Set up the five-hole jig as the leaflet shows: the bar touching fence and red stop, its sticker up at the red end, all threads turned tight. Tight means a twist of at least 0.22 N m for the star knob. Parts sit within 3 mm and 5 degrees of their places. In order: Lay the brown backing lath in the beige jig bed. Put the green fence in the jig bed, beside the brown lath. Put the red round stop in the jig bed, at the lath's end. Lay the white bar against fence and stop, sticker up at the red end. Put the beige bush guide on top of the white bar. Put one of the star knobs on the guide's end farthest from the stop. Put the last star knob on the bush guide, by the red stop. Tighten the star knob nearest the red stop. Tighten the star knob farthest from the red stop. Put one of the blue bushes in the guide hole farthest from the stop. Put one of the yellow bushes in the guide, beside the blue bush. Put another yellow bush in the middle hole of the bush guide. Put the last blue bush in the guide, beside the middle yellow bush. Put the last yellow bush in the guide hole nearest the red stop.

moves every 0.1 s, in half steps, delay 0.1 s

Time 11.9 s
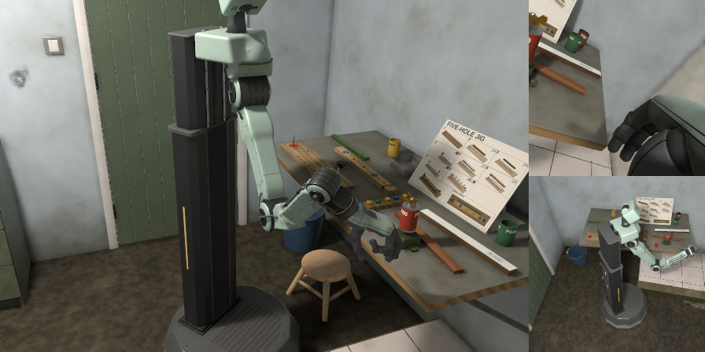C526 R581683509512599500599488497047t520523648i530589650m508590649r487548580e516686563

R593502551500488503500
R593502551500488503500
R593502551500488503500
R590504551500488503500
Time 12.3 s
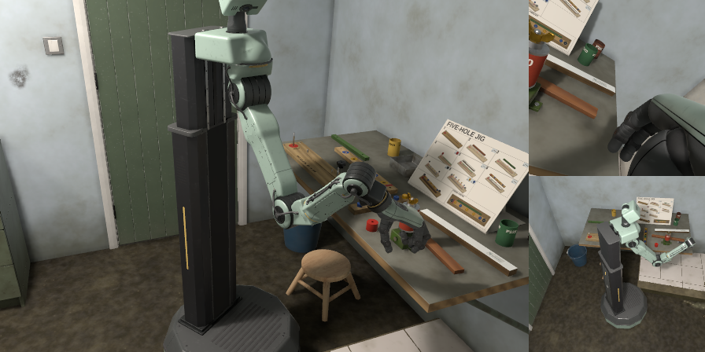C526 R599684519510600501599490506047t520523648i530589650m508590649r487548580e525684566

R590504551500488503500
R592508549498488504500
R593510551498488504500
R592514549500488503500
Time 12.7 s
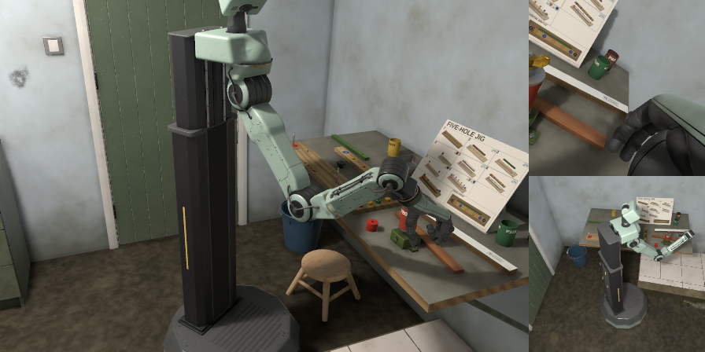C526 R622686531505600501599495516047t520523648i530589650m508590649r487548580e540678570

R587520548498490501500
R582526544498490501500
R565536535
R547544523499496498500
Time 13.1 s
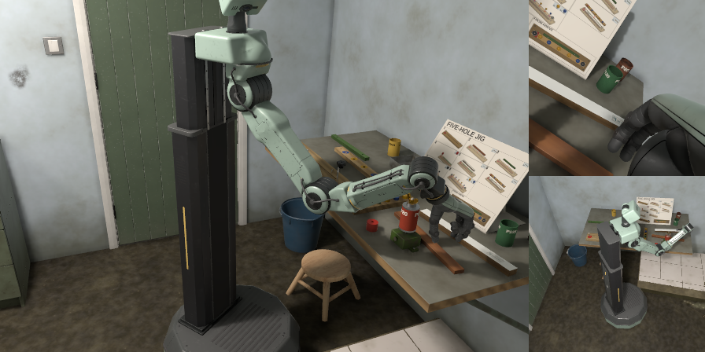C526 R639690541502600501597498524047t520523648i530589650m508590649r487548580e549674573

R524546511
R507538502
R499522498
R499508498
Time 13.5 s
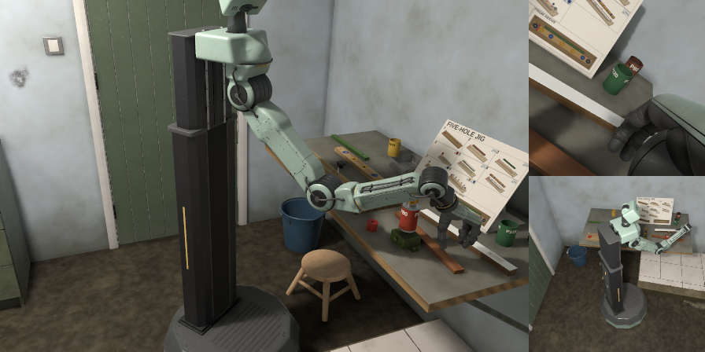C526 R646699544502600500597498526047t520523648i530589650m508590649r487548580e550674576

hold
hold
R499512496
R501526492
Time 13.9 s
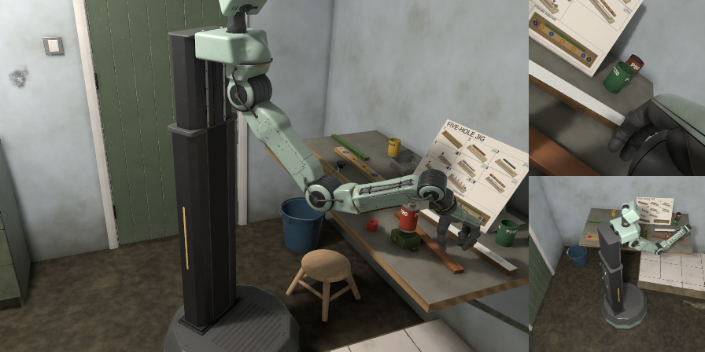C526 R646700544503600500597497526047t520523648i530589650m508590649r487548580e549675576

R501536489
R503538487500502500500
R501538492
R500534497
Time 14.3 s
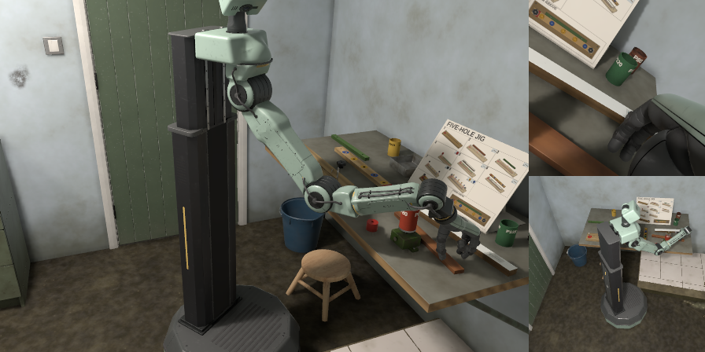C526 R646707542502600501597498525047t520523648i530589650m508590649r487548580e549675576

R500528500
R498522501
R498512501
hold
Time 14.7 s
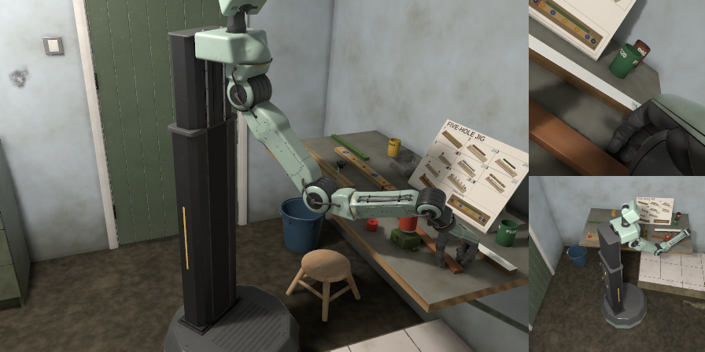C526 R646712541502600500597498525047t520523648i530589650m508590649r487548580e548676576

R500512500t500500501
R500512500502500499500
hold
hold
R498508501
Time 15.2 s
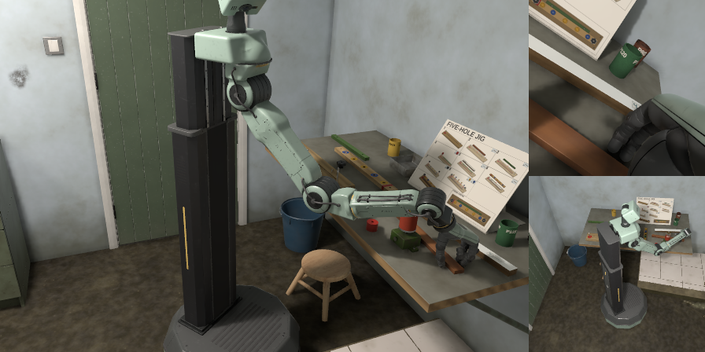C526 R646712541502600501597498525047t520523649i530589650m508590649r487548580e548676576

R498504501t499502500i500499500m500499500
Rt500505500i500496500m500496500
hold
Ri500496500m500496500
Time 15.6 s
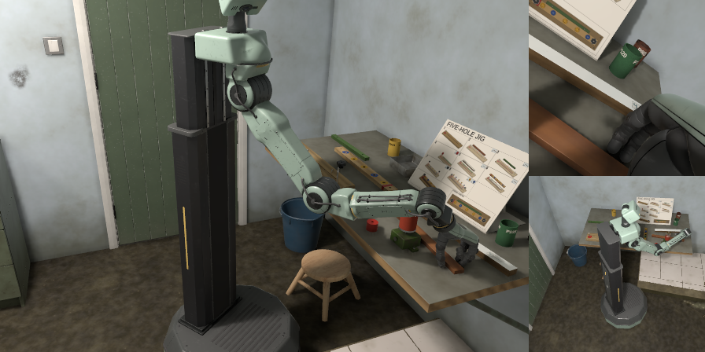C526 R646712541502600501597498525042t519525649i530586650m508586649r487548580e548676576

R500504500t500506499i500496500m500496500
Ri500496500m500496500
Rt500505500i500496500m500496500
Rt500504500i500496500m500496500
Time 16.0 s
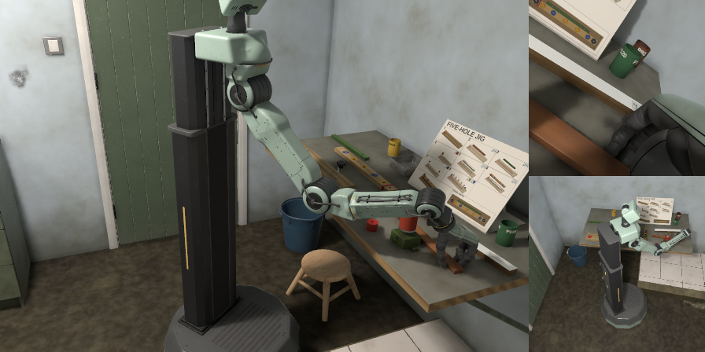C526 R646712541502600501597498525034t519529648i530582650m508582649r487548580e548676576

Rt500504500i500496500m500496500
Rt500501500i500501500m500501500
Rt501513497i499496498m500496498r500500498
Rt502525493i499490497m500490496r500500496
Rt503533489i498484496m499485495
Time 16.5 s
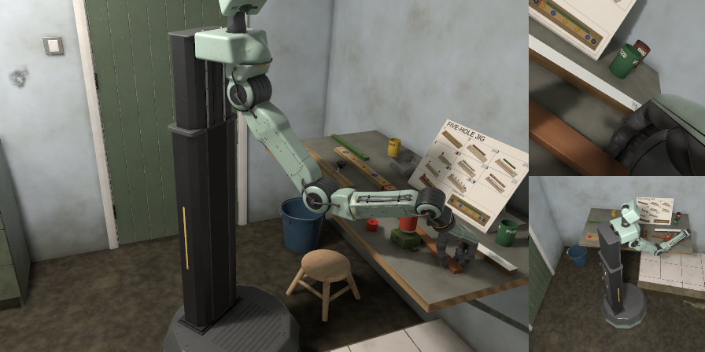C526 R646712541502600501597497525030t519531648i530580649m508580649r487548579e548676576

Rm499485495r500500496
Ri498484495r500500497
Rr500500497
Rr500501497
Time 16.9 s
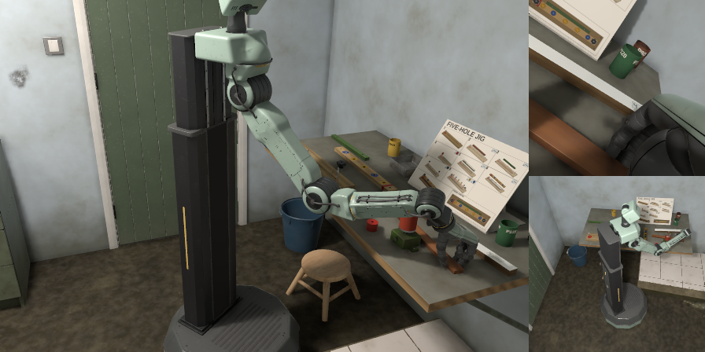C526 R646712541503600501597497525028t519532648i530579650m508579649r487548574e548676576

hold
R500502500r500501497
R502500499
R504500489r500501497
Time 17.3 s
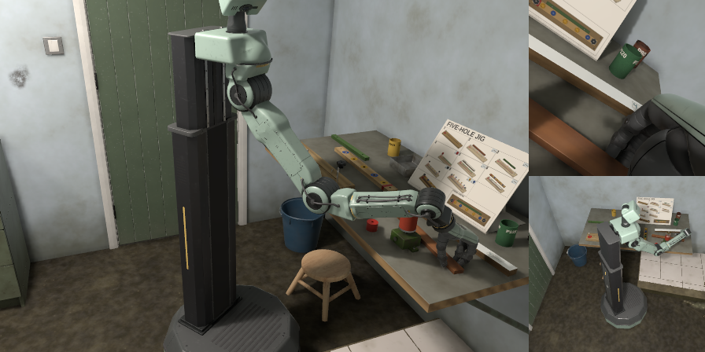C526 R646712541503600501597497525028t519532648i530579650m508579649r487550570e548676576

R505500475
R508500462
R512500454r500501499
R514500447
